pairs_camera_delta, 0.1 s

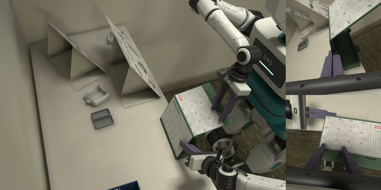R 290 68 1062, -21 76 61, -28 -65 71, 52. L 162 195 1102, -40 -27 88, 90 5 43, 1. Camera 1033, 0 -67 -74

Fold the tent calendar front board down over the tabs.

R: position x=+5 y=+30 z=+34 rotation rx=+1.0 ry=-5.6 rz=+5.7 | L: position x=-1 y=+2 z=+1 rotation rx=+0.1 ry=+0.1 rz=-0.5 grip=-1
